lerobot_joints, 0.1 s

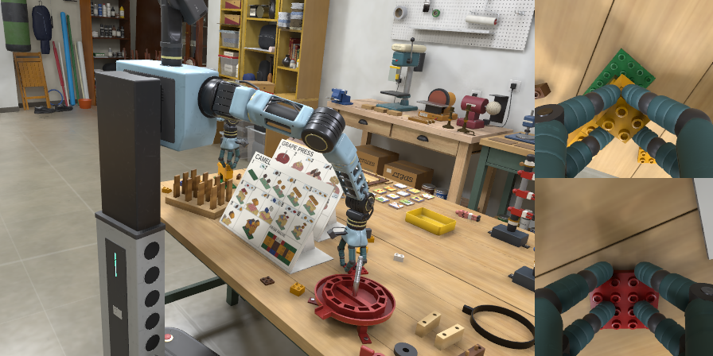R joints 72 81 -123 80 98 -39 -58, 321 -548 801, 0 0 -100, 60 80 0, 16, tips 19 -16 131, 19 16 131, -19 16 131, -19 -15 131. L joints 66 28 -82 56 75 -74 39, 578 222 884, 1 -2 -100, -98 -19 -1, 0, tips 19 6 130, 19 -10 130, -19 -15 129, -19 14 128. Torso joints 802. Base. Camera -847 -1072 1501, 75 57 -33, 62 -78 7
{"right_j1.pos": 71.6, "right_j2.pos": 81.3, "right_j3.pos": -123.2, "right_j4.pos": 79.7, "right_j5.pos": 98.2, "right_j6.pos": -38.7, "right_j7.pos": -58.0, "right_grip.pos": 14, "right_thumb_x.pos": 18.9, "right_thumb_y.pos": -16.1, "right_thumb_z.pos": 131.5, "right_index_x.pos": 18.6, "right_index_y.pos": 16.2, "right_index_z.pos": 131.1, "right_middle_x.pos": -18.6, "right_middle_y.pos": 15.9, "right_middle_z.pos": 130.8, "right_ring_x.pos": -18.6, "right_ring_y.pos": -15.5, "right_ring_z.pos": 130.7, "left_j1.pos": 66.0, "left_j2.pos": 28.2, "left_j3.pos": -82.3, "left_j4.pos": 55.9, "left_j5.pos": 75.3, "left_j6.pos": -74.0, "left_j7.pos": 39.1, "left_grip.pos": 0, "left_thumb_x.pos": 18.8, "left_thumb_y.pos": 5.8, "left_thumb_z.pos": 129.9, "left_index_x.pos": 18.6, "left_index_y.pos": -10.2, "left_index_z.pos": 129.7, "left_middle_x.pos": -18.6, "left_middle_y.pos": -15.3, "left_middle_z.pos": 129.3, "left_ring_x.pos": -18.6, "left_ring_y.pos": 14.2, "left_ring_z.pos": 127.8, "t1.pos": 802.5, "forward.pos": 0.0, "left.pos": 0.0, "turn_left.pos": 0.0}

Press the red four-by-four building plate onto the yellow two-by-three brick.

{"right_j1.pos": 71.4, "right_j2.pos": 80.8, "right_j3.pos": -123.2, "right_j4.pos": 79.2, "right_j5.pos": 98.8, "right_j6.pos": -38.8, "right_j7.pos": -58.3, "right_grip.pos": 15, "right_thumb_x.pos": 18.9, "right_thumb_y.pos": -16.3, "right_thumb_z.pos": 131.5, "right_index_x.pos": 18.6, "right_index_y.pos": 16.5, "right_index_z.pos": 131.2, "right_middle_x.pos": -18.6, "right_middle_y.pos": 17.0, "right_middle_z.pos": 131.5, "right_ring_x.pos": -18.6, "right_ring_y.pos": -16.9, "right_ring_z.pos": 131.5, "left_j1.pos": 65.2, "left_j2.pos": 27.0, "left_j3.pos": -82.5, "left_j4.pos": 53.6, "left_j5.pos": 75.1, "left_j6.pos": -72.9, "left_j7.pos": 38.3, "left_grip.pos": 0, "left_thumb_x.pos": 17.8, "left_thumb_y.pos": -1.2, "left_thumb_z.pos": 126.9, "left_index_x.pos": 20.6, "left_index_y.pos": 1.8, "left_index_z.pos": 124.7, "left_middle_x.pos": -16.6, "left_middle_y.pos": -3.3, "left_middle_z.pos": 125.3, "left_ring_x.pos": -16.6, "left_ring_y.pos": 3.2, "left_ring_z.pos": 123.8, "t1.pos": 802.0, "forward.pos": 0.1, "left.pos": 0.2, "turn_left.pos": 0.0}
